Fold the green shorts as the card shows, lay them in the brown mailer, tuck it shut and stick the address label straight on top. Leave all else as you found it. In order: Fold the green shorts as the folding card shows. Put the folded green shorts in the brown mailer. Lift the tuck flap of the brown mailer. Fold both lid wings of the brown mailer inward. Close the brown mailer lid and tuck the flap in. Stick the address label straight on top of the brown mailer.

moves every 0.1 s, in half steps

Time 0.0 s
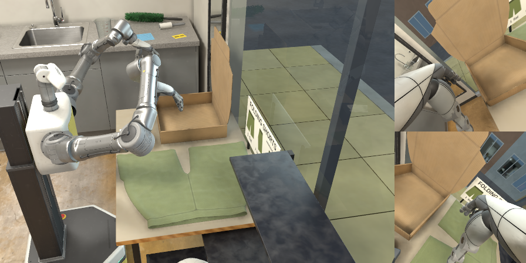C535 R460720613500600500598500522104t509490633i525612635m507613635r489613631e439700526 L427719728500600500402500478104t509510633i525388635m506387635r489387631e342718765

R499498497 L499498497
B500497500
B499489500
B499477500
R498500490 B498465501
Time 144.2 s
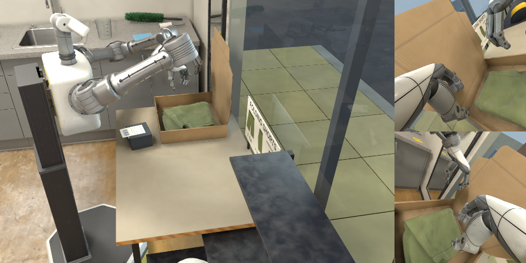C535 R473722674504600504569495573045t514520634i525582635m506582635r489582631e479637578 L488727725515598491414518548046t514480634i525418635m506418636r488417632e380714758

R517456452502518496500 L486454511500482500500
R518456451502518496500 L486452511500482500500
R520456450503518495500 L486450511502482501500
R522456451503518495500 L487450509502482501500
R522454451502518496500 L487448509500482500500
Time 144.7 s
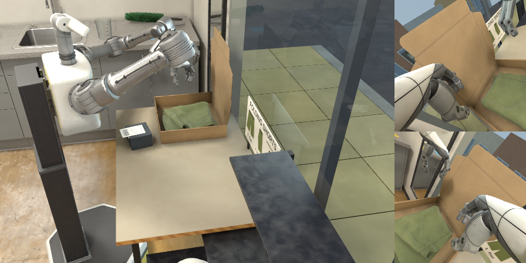C535 R479711662509599506579489560045t514520634i525582635m506582635r489582631e475630565 L485715729516599494407517533046t514480634i525418635m506418636r488417632e378708761

R523456449502518496500e485480453 L486448511500480500500
R526456448502518496500e484480452 L486448511500480500500
R526454446502518496500e483484449 L486446511500482500500
R527454444502518496500e483488449 L486444511501482498500
R528456447503516495500 L486446511500482500500
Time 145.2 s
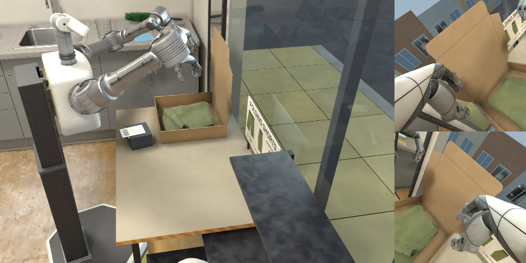C535 R486699649513599506588486546045t514520634i525582635m506582635r489582631e471625551 L482701733517598497403518516046t514480634i525418635m506418636r488417632e376700763

R526458451502516496500 L487448509500484500500
R524464456502514496500 L488456510502486501500
R519472467501510498500 L492466507502488501500
R511480477501508498500 L494476504500492500500
R506490487 L496486503500496500500
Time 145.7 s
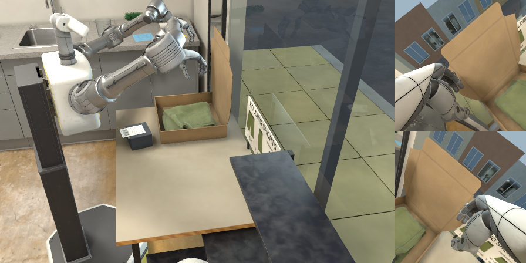C535 R492691639516599507592483535045t514520634i525582635m506582635r489582631e467625541 L480691735517598499402517504046t514480634i525418635m506418636r488417632e377694764

L497494501
hold
hold
hold
R497498496 B499501499
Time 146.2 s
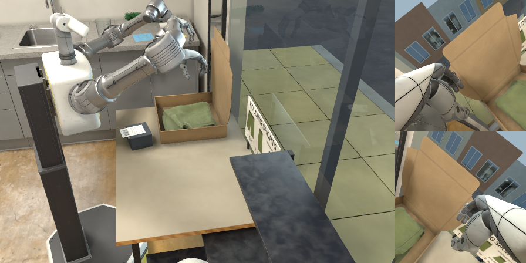C535 R493691638516598506592483535045t514520634i525582635m506582635r489582631e467625541 L479691735517599499402517504046t514480634i525418635m506418636r488417632e377694764

B495507494
B487517483
B477529471
B470539463
B466545458
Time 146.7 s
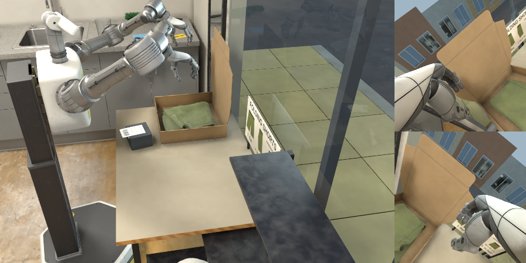C535 R480691632517598505595483526045t514520634i525582635m506582635r489582631e449624538 L475690730517599498402517513046t514480634i525418635m506418636r488417632e376694768

B466546456
B468543459
B473535466
B481524477
B491512489
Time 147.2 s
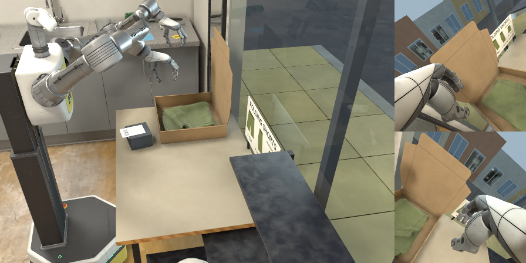C535 R461690629517598503597482515045t514520634i525582635m506582635r489582631e417625539 L468691727517598495405517524046t514480634i525418635m506418636r488417632e375694775

hold
hold
hold
hold
hold
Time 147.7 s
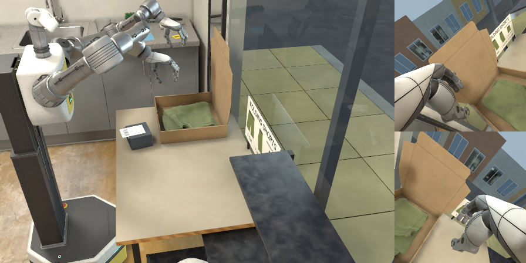C535 R462691628517598503597483515045t514520634i525582635m506582635r489582631e416625539 L469691726516599496405517525046t514480634i525418635m506418636r488417632e375694776

hold
hold
hold
hold
hold
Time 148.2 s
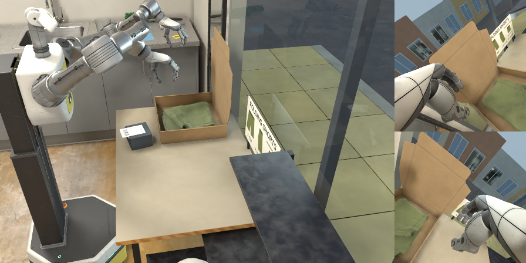C535 R462691629517599503597483515045t514520634i525582635m506582635r489582631e416625539 L469691726516599495405517525046t514480634i525418635m506418636r488417632e375694776

L501482494501496498500t500498500i500503500m500503500r500503500
L509464491499492497500t500497500i500502500m500502500r500504500
L521448484499490497500t501483497i499509498m500505498
L530436479500486496500t500498500i500502500m500502500
L535432479501484494500t500495500i500504500m500503500
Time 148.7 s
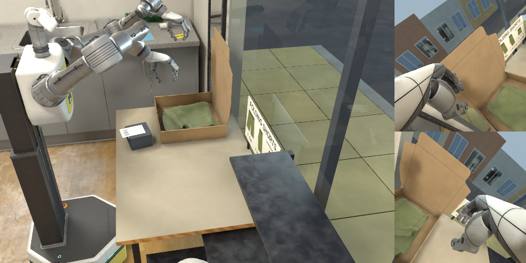C535 R461691629517598503597483515045t514520634i525582635m506582635r489582631e416624539 L474681724519598496403519517030t515470633i524425634m506422634r488421632e381688772

L535438479500484496500t499506502i501498501m500500501
L538444481500484496500
L540448482501484494500
L544454484501484494500t500502500i500499500
L546462483501484494500
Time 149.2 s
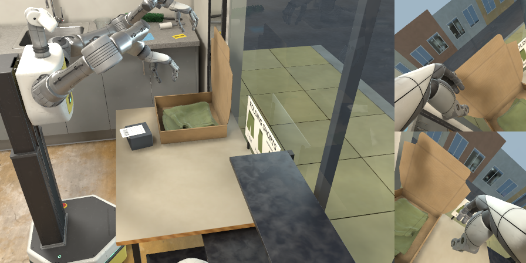C535 R461691629517598503597483515045t514520634i525582635m506582635r489582631e416624539 L487666719523597500403523501037t514476634i525423635m506422635r488421632e393678762

L546470483501484494500
L548476484501486494500
L554482486501486494500
L558486486501488494500
L562490488502488492500
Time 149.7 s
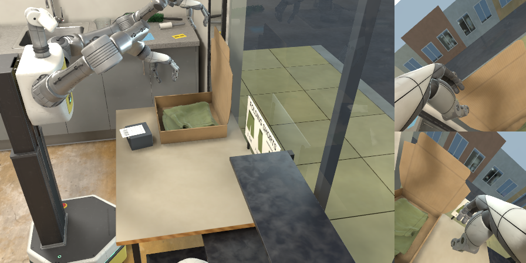C535 R461691629517598503597483515045t514520634i525582635m506582635r489582631e416624539 L502661716527596503404527489038t514476634i525423635m506422635r488421632e402673750

L563492489502490492500
L566498492501492494500
L565504499501494494500
L556516503
L542528505
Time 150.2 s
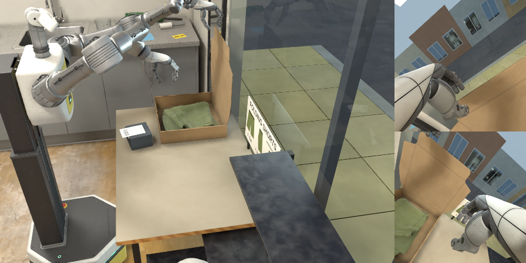C535 R461691628517598503597483515045t514520634i525582635m506582635r489582631e416624539 L519663715530595505406530484038t514476634i525423635m506422635r488421632e409670738

L522538504
L505544503
L497542501e499524511
L495532502e497518510
L496518500
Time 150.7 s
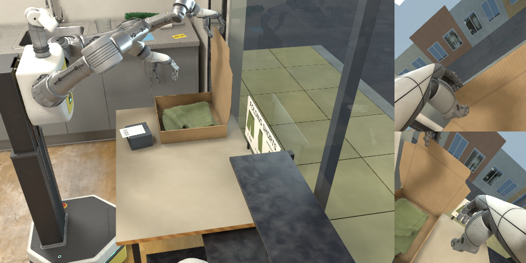C535 R461691629517598503597483515045t514520634i525582635m506582635r489582631e416624539 L521673715531595506406531484038t514476634i525423635m506422635r488421632e410675739

hold
hold
hold
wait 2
L496498503
hold
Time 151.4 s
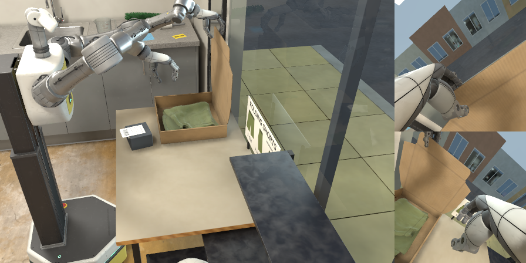C535 R461691629517598503597483515045t514520634i525582635m506582635r489582631e415625539 L521673715531595505406531484038t514476634i525423635m506422635r488421632e409676739

L495498502
hold
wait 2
Lt501496500i500503500m500504500r500504500
Lt501494500i500504500m500505500r500506500
Li500504500m500505500
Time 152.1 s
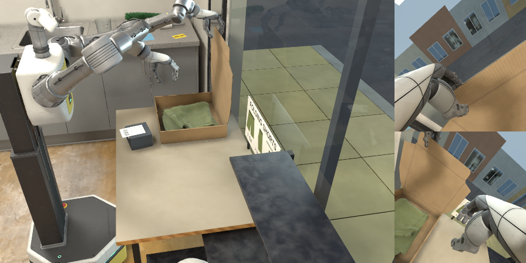C535 R461691629517598503597483515045t514520634i525582635m506582635r489582631e415625539 L521673716531595505406531484034t514475634i525424635m506424635r488423632e409676739

Lt501495500i500504500m500505500r500506500
Lt501496500i500504500m500505500r500506500
Lt501496500i500504500m500505500r500506500
Lt501496500i500504500m500505500r500506500
Lt501496500i500505500m500505500r500506500
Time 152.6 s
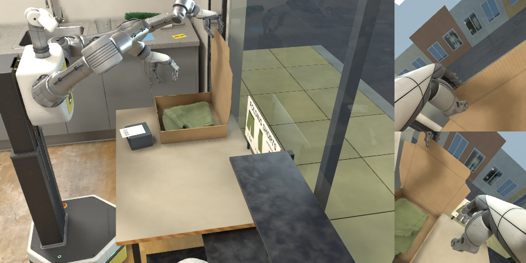C535 R461691629517598503597483515045t514520634i525582635m506582635r489582631e415625539 L521673716531595505406531484019t516467634i525431635m506433635r488433632e409676739

Lt501496500i500505500m500505500r500506500
Lt501496500i500505500m500505500r500506500
Lt501496500i500505500m500505500r500506499
Lt501496500i500505500m500505500r500506499
Lt501496500i500505500m500506500
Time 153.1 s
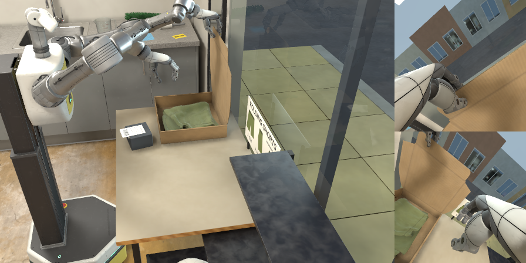C535 R461691629517598503597483515045t514520634i525582635m506582635r489582631e415625539 L521673716531595505406531484005t517461634i525439635m506441636r488442631e409676739

Lt500501500i500505500r501500500
Lt500501500i500505500
Lt501494498i499502499m500501499r500502499
Lt501488496i499503498m500502498
Lt502484495i499504497
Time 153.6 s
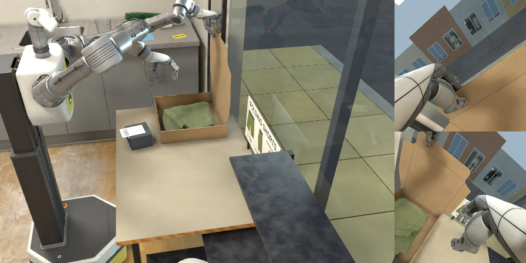C535 R461691628517598503597483515045t514520634i525582635m506582635r489582631e415625539 L521673716531595505406531484000t517460634i524444635m506444636r489442631e409676739

Lt501487496m500503498
Lt501488496m500504498
Lt501489496r500503499
Lt501489496
Lt501489496
L496496500499498497500t501489496
L494496499502498492500t500488496
L491498500503500484500t500488497m499504498r500504498
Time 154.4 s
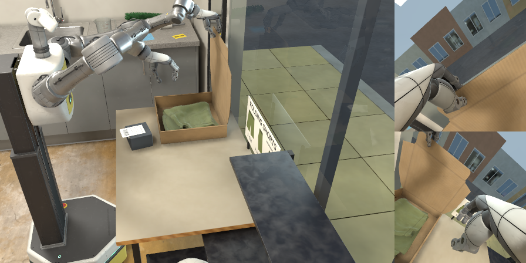C535 R461691628517598503597483515045t514520634i525582635m506582635r489582631e415625539 L521673716533594506407533484000t517459634i525443634m507443635r488442632e409677740

L487498498503500477500t500488497
L485500499502500474500t500488496
L485502499504500473500t500488496
L487502498504500473500t500488496
L488502497504500473500t500488496
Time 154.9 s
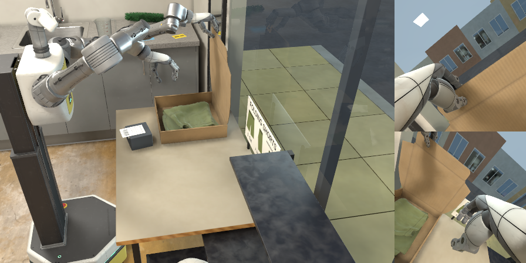C535 R461691629517598503597483515045t514520634i525582635m506582635r489582631e415625539 L519673716553584509417554486000t517459634i525443635m506443636r488441632e404688748

L487502496502498472500t500488496
L486502497502498472500t500488496
L487504498505500471500t500488496
L487506498505500471500t500488496r501505498
L486506497505500471500t500488496
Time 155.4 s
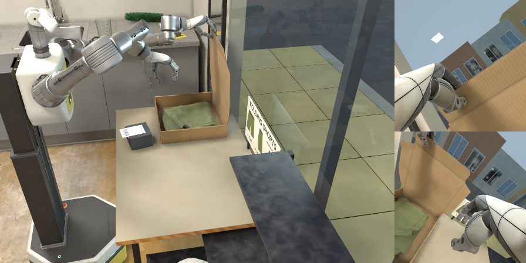C535 R461691629517598503597483515045t514520634i525582635m506582635r489582631e415625539 L516673715572568512433573488001t517460634i525441635m506443636r488441632e400700752

L487508498505500471500t500488496
L487510498504500473500t500488496i499506498e485552499
L490512497503500475500t500488496e486548497
L492510498503500479500t500488496i498508498
L495510497503500484500t500488497
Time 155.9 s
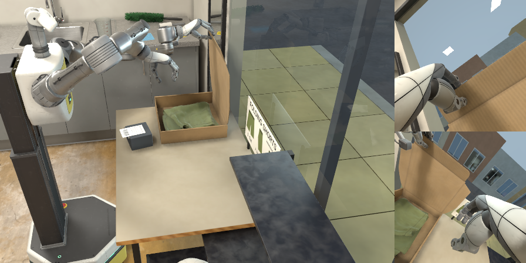C535 R461691629517598503597483515045t514520634i525582635m506582635r489582631e416624539 L514674715585551514449586491003t517459634i526438636m506443636r489440632e396711753

L498508499503500490500t500489497r500506497
L500508500501500494500t500489497
Lt499489497
Lt499489497
Lt499489497
Lt499489497
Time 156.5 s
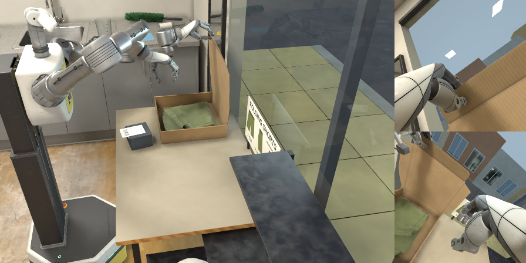C535 R461691629517598503597483515045t514520634i525582635m506582635r489582631e416625539 L513674714587547514453588492003t517459634i525437637m506442636r489440632e395714752

L503504499500498496500t499490497
L500506500501498494500t499490497
L498508499502498492500t499489497
L498508499502498492500t499490497
L498508499500500491500t499490497i498511496
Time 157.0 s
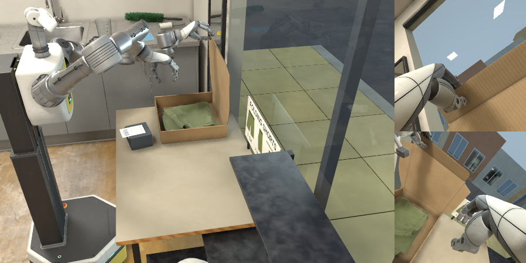C535 R461691629517598503597483515045t514520634i525582635m506582635r489582631e416625539 L513675714589544515457590492003t517459634i525437637m506442636r489440632e395717752

L498508499501500489500t499490497
L498508499503500490500t499490497
L498508499503498490500t499490497
L498508499501498489500t499490497
L498508499500500491500t499490497
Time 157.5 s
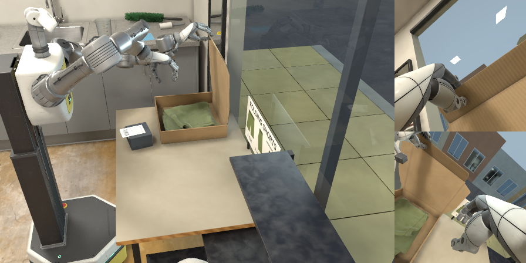C535 R461691629517598503597483515045t514520634i525582635m506582635r489582631e416625539 L512675714592536516464593493002t517459634i525439636m506442636r489440632e393721750

L498508499502500492500t499490497
L498508499503498490500t499490497
L499508497501498489500t499490497r500507497
L499508497500500491500t499490497
L498508499500500491500t499490497
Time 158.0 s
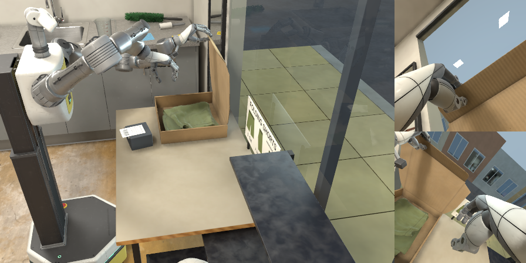C535 R461691629517598503597483515045t514520634i525582635m506582635r489582631e416625539 L511676714594530517470595494002t517459634i525439636m506442636r489440632e392726749

L498508499503500490500t499490497
L499508497503498490500t498490497
L499508497500498491500t498490497e498514490
L498508499500500491500t498490497
L498508499500500491500t498490497i499510497
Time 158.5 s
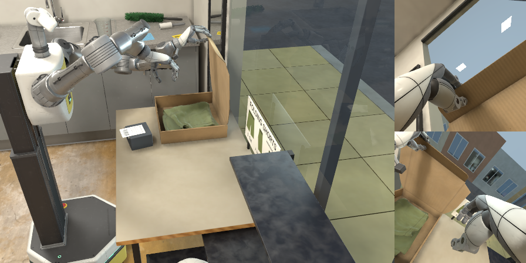C535 R461691629517598503597483515045t514520634i525582635m506582635r489582631e416624539 L510677714596522517478597496002t517459634i525439635m506442636r489440632e391729748

L498508499500498491500t498490497
L499508497503498490500t498490497i499509497
L501508498503500490500t498490497i499508498
L499506497500500491500t498490497
L498506499500500491500t498490497i498508497
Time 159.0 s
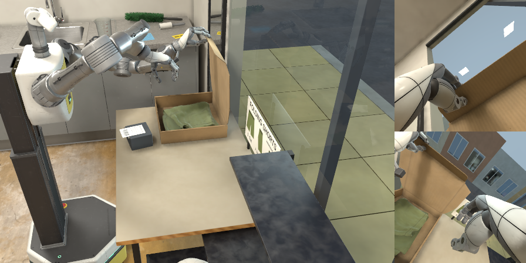C535 R461691629517598503597483515045t514520634i525582635m506582635r489582631e416624539 L510677714597516517485599497002t517459634i526440636m506442636r489440632e390732746

L499508497502498492500t498490497
L499508497503498490500t498490497
L498506499501500489500t498490497
L498506499502500492500t498490497
L499508497502500492500t498490497
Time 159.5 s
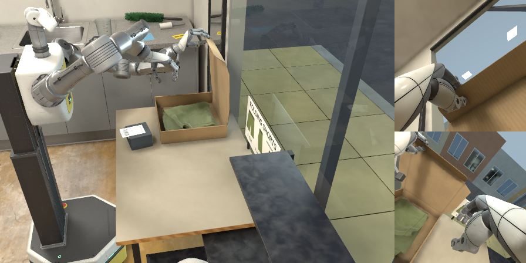C535 R461691629517598503597483515045t514520634i525582635m506582635r489582631e416624539 L509678714598508517492600498001t517459634i524441635m506443636r489441632e389734745

L499508497500500491500t498490497
L498508499500500491500t498490497
L498508499502500492500t497490497
L499508497502498492500t497491497
L499510497500498491500t497491497
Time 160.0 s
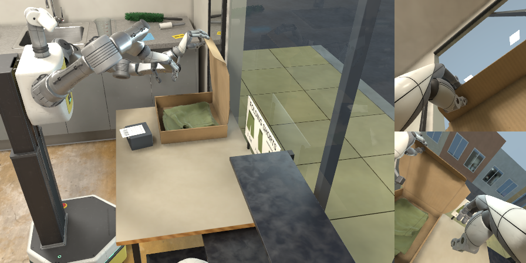C535 R461691629517598503597483515045t514520634i525582635m506582635r489582631e416624539 L509679714598500518500600500001t517459634i524441635m506442636r489441632e389734746

L498510499500500491500t497491497
L498512499502500492500t497491497
L498514499502500492500t497491497
L498518499500500491500t497491497i499506498
L498520499500500491500t497491497
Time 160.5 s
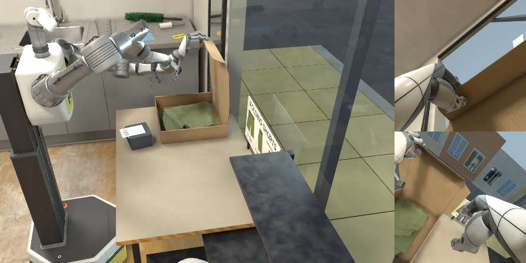C535 R461691629517598503597483515045t514520634i525582635m506582635r489582631e416624539 L508681713598492517508600501000t517458634i524442635m506442636r489440632e388734747

L499522497502500492500t497492497m500506497
L501524498501500494500t497492497
L503526499500500496500t497493498
L504526500t497493498
L504526500498498499500t497493498r500506497
